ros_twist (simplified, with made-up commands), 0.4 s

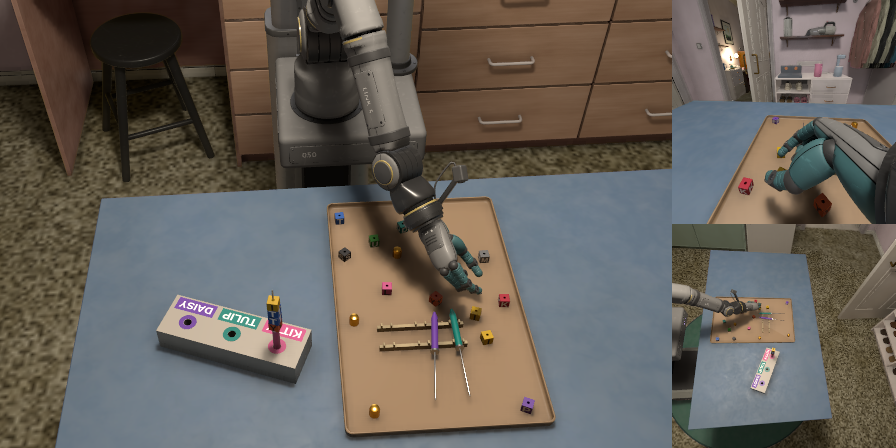R 573 198 909, 19 69 -69, 97 -24 2, 13, tips 12 21 104, 13 58 105, 5 36 62. Base. Camera 1356 -87 1852, -70 6 -71, 8 100 0

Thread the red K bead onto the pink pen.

twist: {linear: {x: -0.006, y: 0.034, z: -0.050}, angular: {x: -0.03, y: 0.03, z: 0.17}}
gripper: {position: 0.013}
thumb: {thumb_x: 0.000, thumb_y: 0.000, thumb_z: 0.000}
index: {index_x: 0.000, index_y: 0.000, index_z: 0.000}
middle: {middle_x: 0.000, middle_y: 0.000, middle_z: 0.000}
cmd_vel: {linear: {x: 0.000, y: 0.000}, angular: {z: 0.000}}
